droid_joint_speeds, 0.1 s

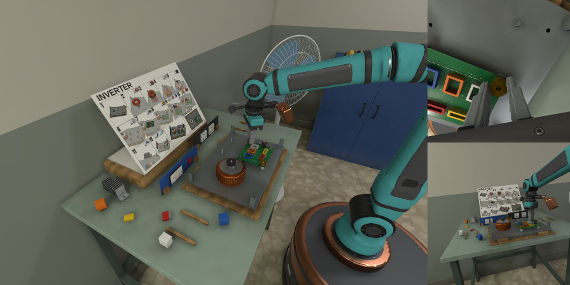R joints -26 -6 114 0 72 150, 525 228 888, 0 0 -100, 83 -55 0, 22. Base. Camera 77 818 1385, 62 -53 -58, -66 -75 -1

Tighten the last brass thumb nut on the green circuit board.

[0.00, 0.00, 0.00, 0.00, 0.01, -2.12, 0.66, 0.000, 0.000, 0.00]
